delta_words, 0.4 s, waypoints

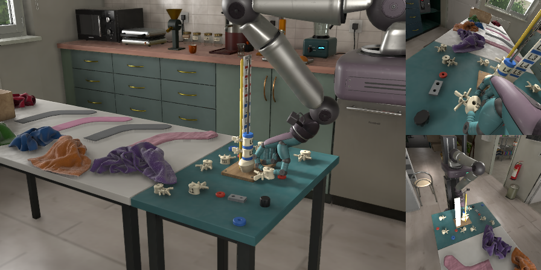R 177 514 1188, -23 95 -23, -73 -1 68, 19, tips 17 23 107, 17 69 108, 7 45 63, -10 42 56, -22 42 51. Base. Camera 561, 0 32 95, 100 1 0

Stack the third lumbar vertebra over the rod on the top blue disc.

R left 67 up 77 away 14 tipaway 4 cw 29 tipleft 1 close 15t500508497i501491496m500500500r500500500l501500500 B500500500
